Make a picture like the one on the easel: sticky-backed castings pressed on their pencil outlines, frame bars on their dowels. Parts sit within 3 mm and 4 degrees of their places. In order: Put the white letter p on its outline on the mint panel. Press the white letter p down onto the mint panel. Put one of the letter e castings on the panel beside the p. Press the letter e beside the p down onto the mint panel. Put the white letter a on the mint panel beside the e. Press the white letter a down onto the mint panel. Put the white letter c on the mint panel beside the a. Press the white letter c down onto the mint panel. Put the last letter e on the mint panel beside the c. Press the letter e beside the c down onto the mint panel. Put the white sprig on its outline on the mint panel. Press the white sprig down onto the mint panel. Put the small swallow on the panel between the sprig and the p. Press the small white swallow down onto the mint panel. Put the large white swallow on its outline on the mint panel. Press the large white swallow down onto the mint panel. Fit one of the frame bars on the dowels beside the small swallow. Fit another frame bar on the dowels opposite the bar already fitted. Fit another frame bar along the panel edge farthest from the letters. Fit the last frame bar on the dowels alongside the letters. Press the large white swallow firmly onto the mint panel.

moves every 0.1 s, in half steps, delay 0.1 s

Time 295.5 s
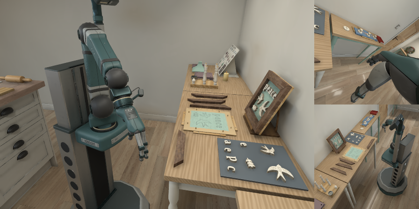C525 R483601385501600500548500412096t515488623i521606624m504606625e424520482

hold
R500494500
R500482500e500482500
R500464500e500464500
R500450500e500454500
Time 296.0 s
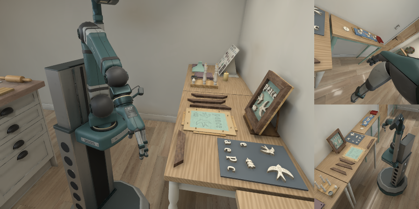C525 R483598385501600500548500412096t515488623i521606624m504606625e424519482

R500446500e498456502
R500450500e498456502
R500456500e500456500
R500462500e502456498
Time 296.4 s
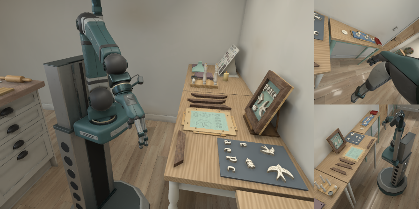C525 R483587385501600500548500412096t515488623i521606624m504606625e424508482

R500474500e503460495
hold
hold
hold
